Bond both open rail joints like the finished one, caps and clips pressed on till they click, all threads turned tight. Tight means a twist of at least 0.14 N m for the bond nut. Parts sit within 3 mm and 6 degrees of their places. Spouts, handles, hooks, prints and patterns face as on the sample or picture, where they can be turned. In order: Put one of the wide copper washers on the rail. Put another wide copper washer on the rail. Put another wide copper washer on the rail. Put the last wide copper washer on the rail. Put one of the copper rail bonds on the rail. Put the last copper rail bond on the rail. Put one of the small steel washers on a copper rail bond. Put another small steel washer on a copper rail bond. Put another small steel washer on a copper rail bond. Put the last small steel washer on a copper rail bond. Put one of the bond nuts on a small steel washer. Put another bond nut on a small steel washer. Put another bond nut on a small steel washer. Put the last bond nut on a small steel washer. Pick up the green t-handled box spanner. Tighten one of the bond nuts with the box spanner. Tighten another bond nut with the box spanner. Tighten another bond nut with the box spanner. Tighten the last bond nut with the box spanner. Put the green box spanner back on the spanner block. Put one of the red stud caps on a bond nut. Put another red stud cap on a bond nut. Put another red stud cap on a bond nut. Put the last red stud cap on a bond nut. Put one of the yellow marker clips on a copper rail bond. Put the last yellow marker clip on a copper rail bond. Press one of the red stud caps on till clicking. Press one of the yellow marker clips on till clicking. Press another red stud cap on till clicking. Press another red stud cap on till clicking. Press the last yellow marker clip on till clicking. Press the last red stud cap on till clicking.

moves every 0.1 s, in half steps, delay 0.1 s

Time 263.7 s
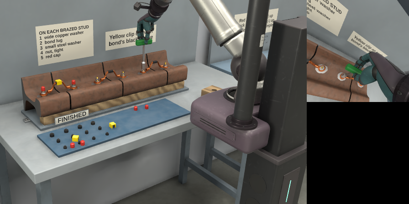C524 R497624688500600498458502591014t514533624i524561625m506562625r490543556l478542551e531539587

R502504501502626499500
R501504498503634497500
R502500499503624497500
R502492499503586497500
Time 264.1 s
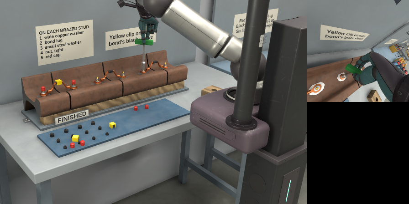C524 R497623689499600498528502596014t514533624i523562625m506562625r490543556l478542551e508560575

R504486499502528499500
R504486499500456500500e517458484
R503488497499404502500e550400483
R503494497499376502500
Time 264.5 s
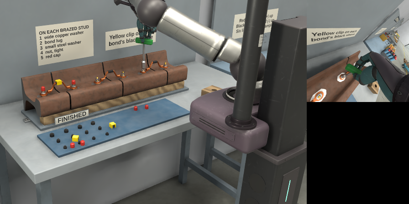C524 R497622689500600499538501593014t514533624i523562625m506562625r490543556l478542551e504568576

R503498497502372501500
R502498499502374501500
R499496498502376501500e640400585
R499492498503374503500
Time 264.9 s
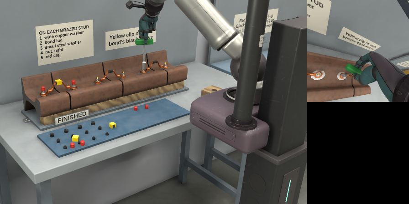C524 R497623688501600498467502594014t514533624i523562625m506562625r490543556l478542551e521545580

R499490498503370505500t505530487m499486494e612472604
R501488498501364504500e589506612
R501490498501358504500e563538617
R502498499501380504500
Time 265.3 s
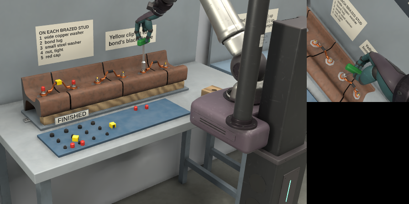C524 R497622688502600499412502547014t515533624i523562625m506562625r490543556l478542551e540538596

R504510499499422504500
R504514499499490504500
R502512499499558502500t504530487i499485494
R502506499500608500500
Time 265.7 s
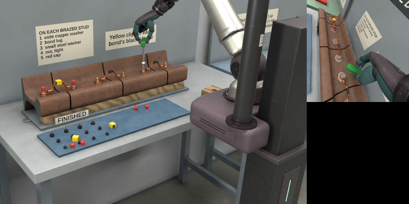C524 R497623688500600500401500511014t515533624i523562625m506562625r490543556l478542551e545543608

R502506499498632499500e442466396
R504506501500636500500
R504506501500632500500
R504506501502628501500e368558394
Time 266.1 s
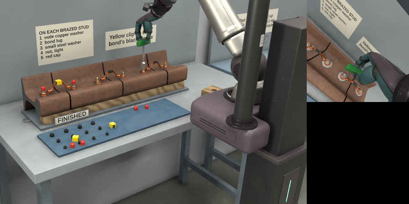C524 R497624688501600499432501574014t515533624i524561625m506562625r490543556l478542551e538538594

R504506501502624499500
R502504501502624499500
R502504501502628499500
R502504501502636499500
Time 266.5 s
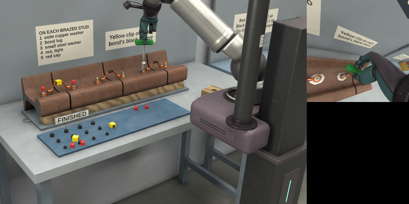C524 R497624689500600498496502600014t515533624i524561625m506562625r490543556l478542551e517549578

R502504499503614497500e428634507
R502504499503574497500
hold
hold
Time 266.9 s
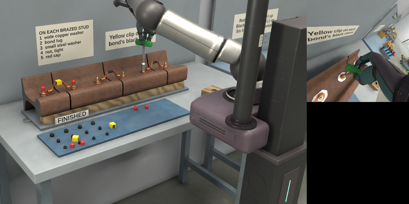C524 R497625689500600499552500586014t515533624i524561625m506562625r490543556l478542551e503570576

hold
R504496499
R504494499
R504486499
R502480501500488500500
